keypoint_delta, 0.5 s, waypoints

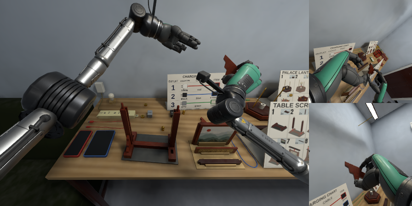R 291 146 400, 28 24 93, 67 -74 -1, 25, tips 14 18 124, 15 73 125, 6 45 62, -10 43 56, -22 42 51. L 148 62 456, 80 35 -48, -45 -19 -87, 33, tips 15 -23 124, 24 -71 125, 6 -71 126, -10 -40 66, -22 -40 59. Base. Head 0 30. Camera 1335, 0 59 81, 100 0 0

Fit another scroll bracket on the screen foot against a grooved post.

R429480486500440513472458508t501516497i502484497m500500500r500499500l500500500 L500500500497499496501501503t500501500i500500500m500499499r500500499l500500500 B500500500
